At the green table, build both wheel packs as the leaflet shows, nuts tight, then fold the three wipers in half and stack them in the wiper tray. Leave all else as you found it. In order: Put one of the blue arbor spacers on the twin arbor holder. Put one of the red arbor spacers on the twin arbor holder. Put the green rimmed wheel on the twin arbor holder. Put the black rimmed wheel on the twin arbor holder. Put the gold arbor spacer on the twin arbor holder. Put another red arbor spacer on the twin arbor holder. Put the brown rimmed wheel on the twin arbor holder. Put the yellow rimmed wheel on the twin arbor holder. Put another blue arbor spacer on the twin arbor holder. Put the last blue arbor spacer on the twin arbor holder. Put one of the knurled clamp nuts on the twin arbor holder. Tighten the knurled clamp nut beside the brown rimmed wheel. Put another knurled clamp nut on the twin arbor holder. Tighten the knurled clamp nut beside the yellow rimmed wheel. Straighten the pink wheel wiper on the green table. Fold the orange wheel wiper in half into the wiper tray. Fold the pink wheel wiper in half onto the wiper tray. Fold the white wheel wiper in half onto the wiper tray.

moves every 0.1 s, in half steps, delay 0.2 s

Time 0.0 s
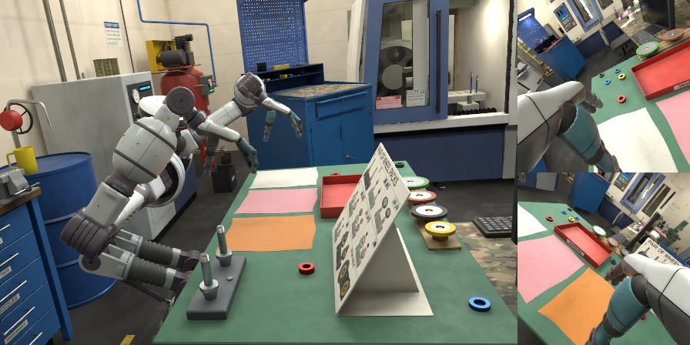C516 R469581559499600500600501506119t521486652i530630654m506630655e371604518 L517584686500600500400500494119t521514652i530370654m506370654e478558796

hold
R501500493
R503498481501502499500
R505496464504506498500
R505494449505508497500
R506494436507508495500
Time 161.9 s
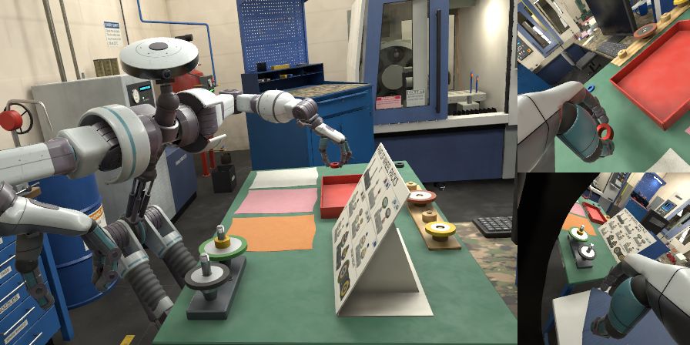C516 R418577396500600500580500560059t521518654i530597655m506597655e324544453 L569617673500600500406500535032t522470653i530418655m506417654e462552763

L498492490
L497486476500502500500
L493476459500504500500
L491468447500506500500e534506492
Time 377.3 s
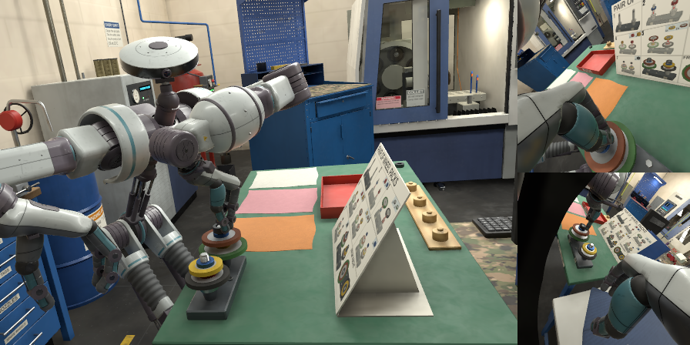C516 R418578395500600500580500560059t521518654i530597655m506597655e324543453 L470597494499600500439499420000t525457655i526441654m508446587e519524559

Li500499500m500500502e496490499
L500498500501496499500
L501496499501488499500m500500502
L504492498501482499500e496494499
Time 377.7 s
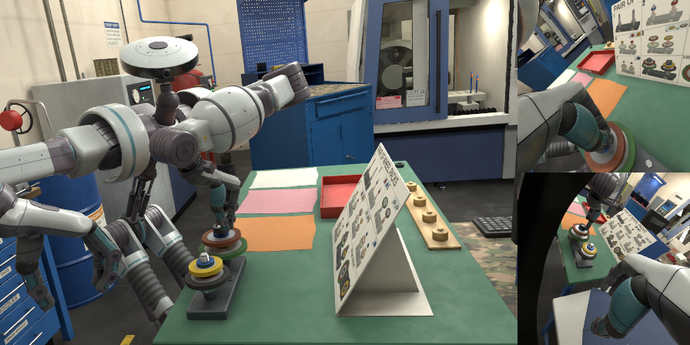C516 R418577395500600500580500560059t521518654i530597655m506597655e324543453 L470597494499600500439499420000t525457655i526441653m508446586e519523558

L504484498500478500500e497486503
L501476499500474500500t498490497m500500499e494484500
L500472500500472500500t498490497i500501500e496484502
L500472500500470500500e499486504
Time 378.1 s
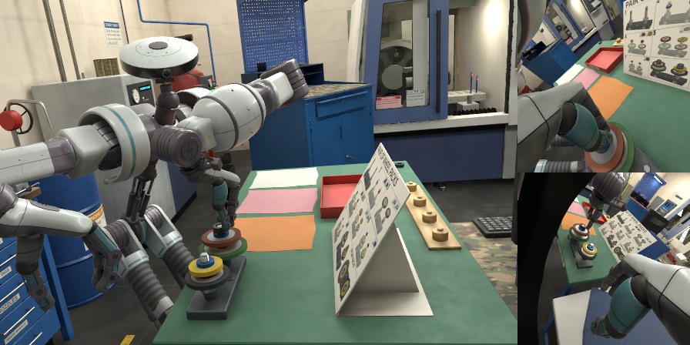C516 R418578395499600500580500560059t521518654i530597655m506597655e324544453 L471595493500600500451500413000t523456654i526440654m508446588e518521558

L499474501500468500500
L496482502500464500500t499493498i500499500m500500502
L493492502500462500500t499494499i500498500m500500504
L492498503500462500500t498499499i498490501m500500506e504500504
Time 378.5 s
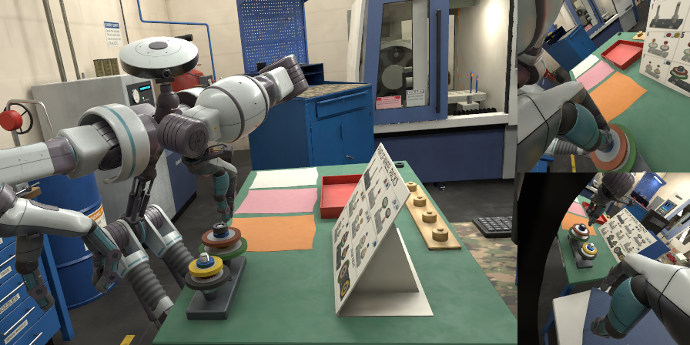C516 R418577395500600500580500560059t521518654i530597655m506597655e324544453 L470589494500600500471500404000t523454654i525438654m508446587e517518559

L492498503500462500500t498496499i499495501
L492496503501462501500t498500499i498489502e516522506
L492496503501462501500t500497500i500498500e522538506
L493500505500462503500t500500499i499491502
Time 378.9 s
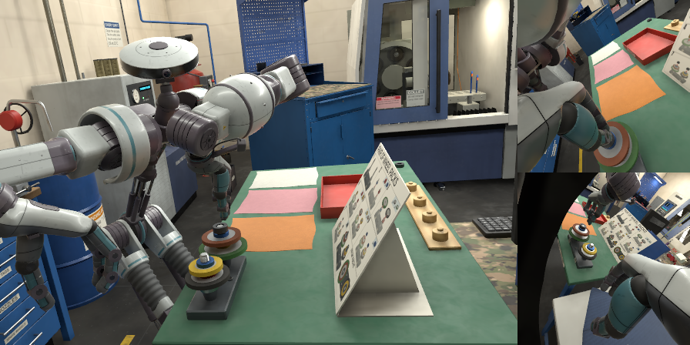C516 R418577395500600500580500560059t521518654i530597655m506597655e324544453 L468588494501600500499500400000t522453654i525436655m508446593e518519560

L492500503499464501500t500498500i500498500
L492496503500464500500t500502500i499492501
L490496505500462500500t500499500i500499499
L490498505501462501500t500502500i499494500e521514516
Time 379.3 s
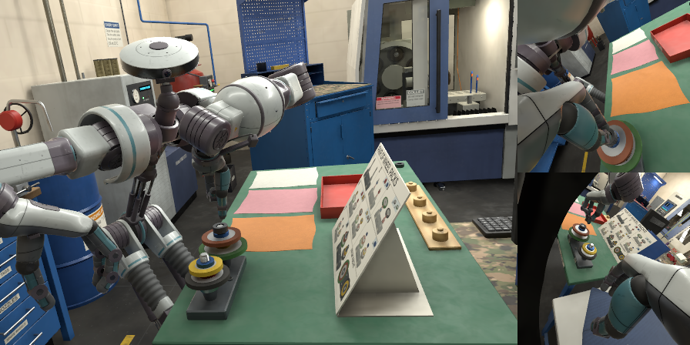C516 R418577395500600500580500560059t521518654i530597655m506597655e324544453 L467588495501600500526500403000t521453653i525434655m508446593e522524562

L492498503500462503500t500498500i500498500e527528518
L496500502499462501500t500501500i499491501e528524522
L500502500500462500500t500497500i499498500
L500498500500464500500t500501500i499495500
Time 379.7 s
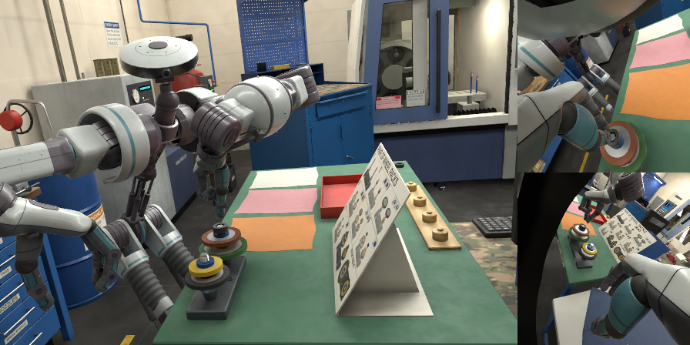C516 R418577395500600500580500560059t521518654i530597655m506597655e324543453 L465587496500600500551500414000t521454654i525435655m508446593e526527565

L500500500499464501500t500498500i500498500
L500500500499462501500t500501499i499494500e523496528
L501500501500462503500t500496499i500498500
L501500501501462501500t500500499i498490502
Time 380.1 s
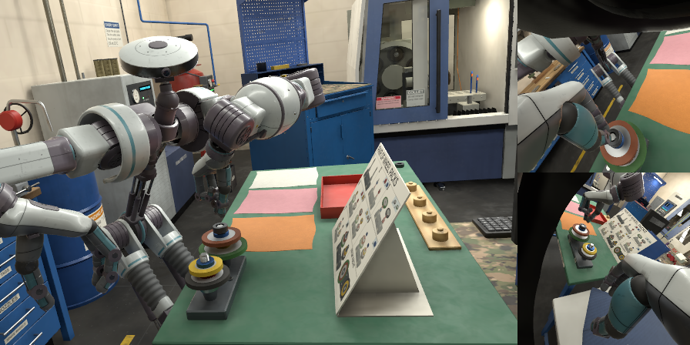C516 R418577395500600500580500560059t521518654i530597655m506597655e324543453 L465587496501600500572499431000t521454654i525436655m508446593e531529570

L501498499499462501500t500503500i498487502e522492530
L500500500499462501500t500507500i498485501
L500498500499462501500t500510500i498488499
L500502500500462500500t500511500i498487499e522492536
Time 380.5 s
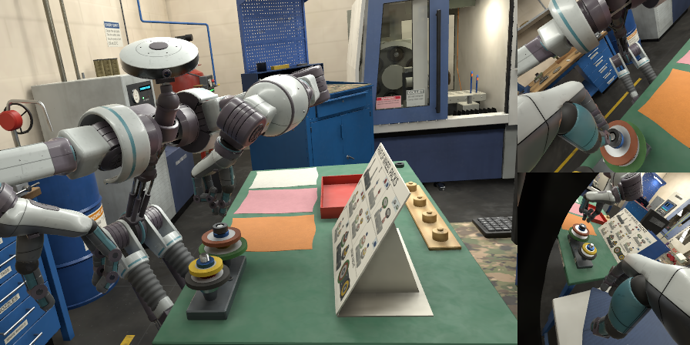C516 R418577395500600500580500560059t521518654i530597655m506597655e324544453 L465587495501600501588500453000t521455653i524430656m508446593e536528576

L501500501500464500500t500511500i499490499
L500500500499464501500t500511500i499490499e518484534
L500500500499462501500t500511500i499491499
L500498500499462501500t500510500i499491499
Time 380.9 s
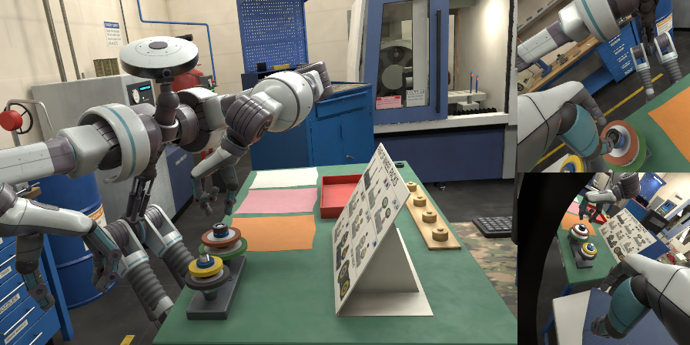C516 R418577395500600500580500560059t521518654i530597655m506597655e324543453 L465587496501600501598500479018t521468653i522414655m508446593e540525583

L501498501499462501500i499494500e515478537
L501500501500462500500
L500500500500466500500
L500500500499478501500
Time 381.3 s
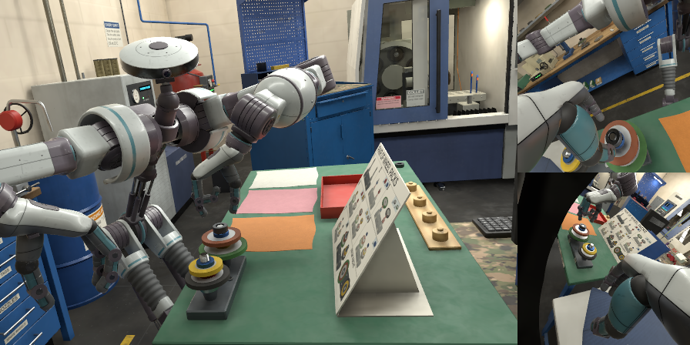C516 R418577395500600500580500560059t521518654i530597655m506597655e324544453 L465587496500600501600500507034t521479653i521404655m508446593e543521590

hold
hold
hold
L499500499499486499500e498476511
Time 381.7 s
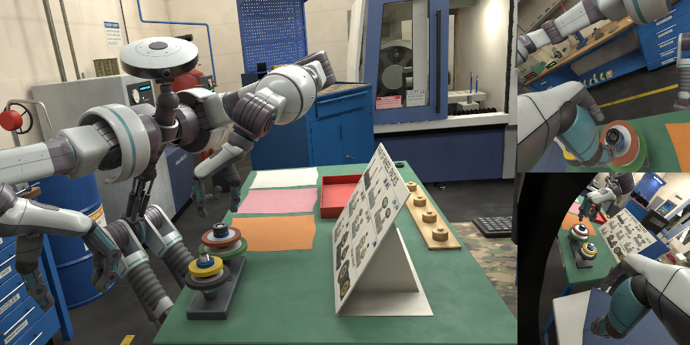C516 R418577396500600500580500560059t521518654i530597655m506597655e324544453 L465587496500600500598500520035t521480653i521404655m508446593e544518594

L499500499499470499500
L499498499499462499500
L499500501500462500500
L500498500499462501500e492450527
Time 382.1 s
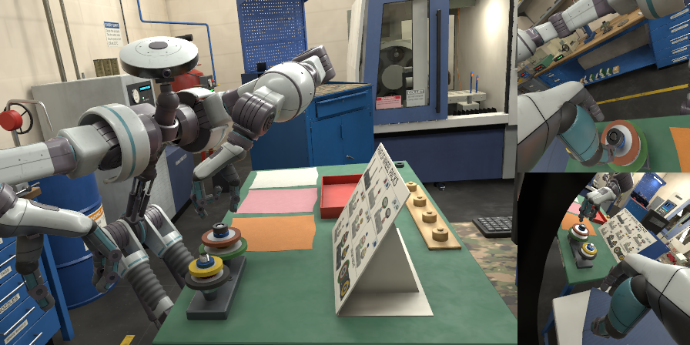C516 R418577395500600500580500560059t521518654i530597655m506597655e324543453 L465587495500600500594500533035t521480653i521404655m508446593e544514596

L500500500499462501500
L500500500499464499500
L501500501499464499500e470428519
L500498500500462500500e468430517
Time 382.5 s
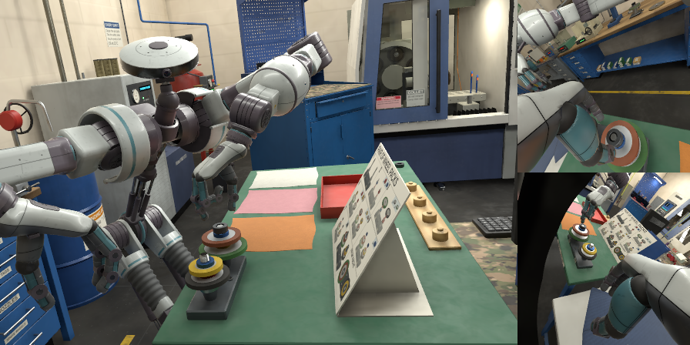C516 R418577395500600500580500560059t521518654i530597655m506597655e324543453 L465587495500600500582500558035t521480653i521404655m508446593e542504602

L499498501500462500500e468438512
L499500501500462500500e464438508
L500500500497462500500e452430506
L499500499499464499500e441424501
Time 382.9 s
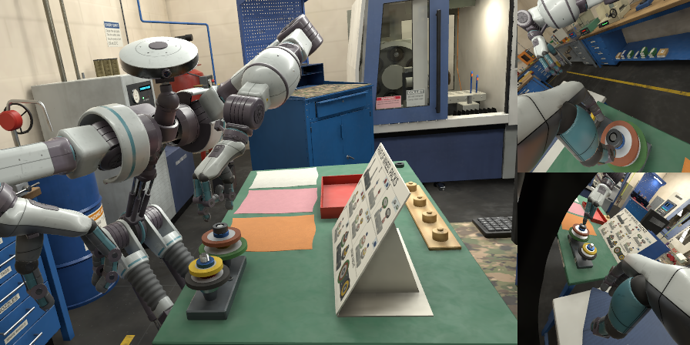C516 R418577395500600500580500560059t521518654i530597655m506597655e324544453 L465587495500600500563499577035t521480653i521404655m508446593e536491605

L497498500499464499500e426416496
L497498500500462500500e412410491
L499498501500462500500e414422491
L500500500500462500500e447454493
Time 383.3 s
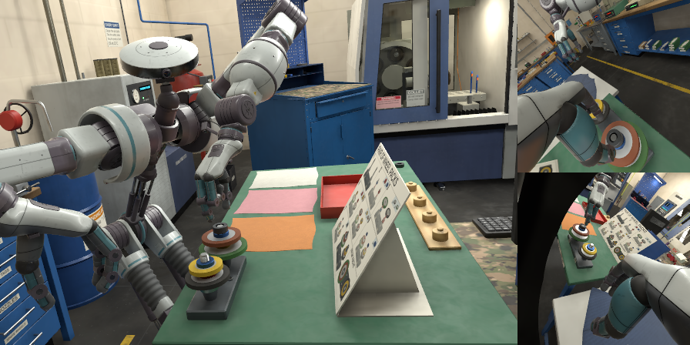C516 R418577395499600500580500560059t521518654i530597655m506597655e324544453 L465587495501600500540500592035t521480653i521404655m508446593e524476605

L500500500500462500500e477484496
L503500500500462500500e498500496
L501500501500462500500e512514495
L499498499500462500500e522524493
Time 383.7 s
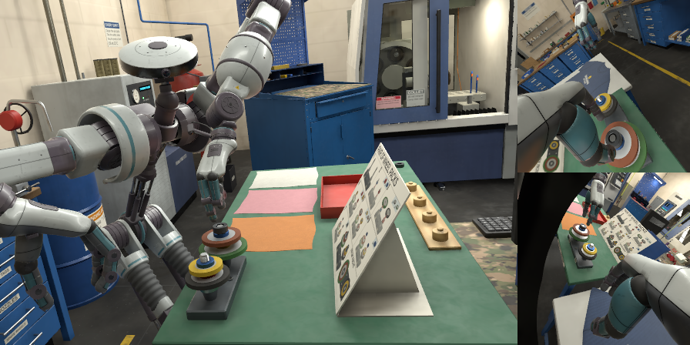C516 R418578395500600500580500560059t521518654i530597655m506597655e324543453 L464587496500600500514500599035t521480653i521404655m508446593e513466603

L499500499499462499500e526530489
L500500497499462499500e525530484
L501500499500462500500e520530480
L500502500500462500500e517530478
